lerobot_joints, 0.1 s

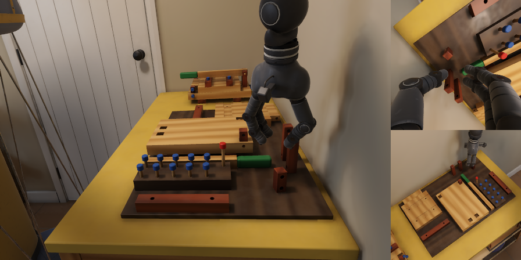R joints 91 50 -124 77 -47 13 -10, 853 -489 136, 10 18 -98, -66 75 7, 34, tips 0 -29 177, 15 27 178, -15 27 178. Torso joints 925. Base. Camera 606 -980 394, 12 91 -40, 98 -17 -8
{"j1.pos": 90.6, "j2.pos": 49.9, "j3.pos": -123.7, "j4.pos": 76.9, "j5.pos": -47.3, "j6.pos": 13.4, "j7.pos": -10.1, "grip.pos": 22, "thumb_x.pos": 0.0, "thumb_y.pos": -29.2, "thumb_z.pos": 176.8, "index_x.pos": 15.2, "index_y.pos": 27.4, "index_z.pos": 177.9, "middle_x.pos": -15.2, "middle_y.pos": 26.8, "middle_z.pos": 178.0, "t1.pos": 925.4, "forward.pos": 0.0, "left.pos": 0.0, "turn_left.pos": 0.0}

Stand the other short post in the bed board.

{"j1.pos": 89.3, "j2.pos": 45.3, "j3.pos": -124.5, "j4.pos": 71.6, "j5.pos": -53.0, "j6.pos": 12.5, "j7.pos": -26.9, "grip.pos": 22, "thumb_x.pos": 0.0, "thumb_y.pos": -29.2, "thumb_z.pos": 176.8, "index_x.pos": 15.2, "index_y.pos": 27.5, "index_z.pos": 177.9, "middle_x.pos": -15.2, "middle_y.pos": 26.4, "middle_z.pos": 177.8, "t1.pos": 925.9, "forward.pos": 0.1, "left.pos": 0.0, "turn_left.pos": 0.0}
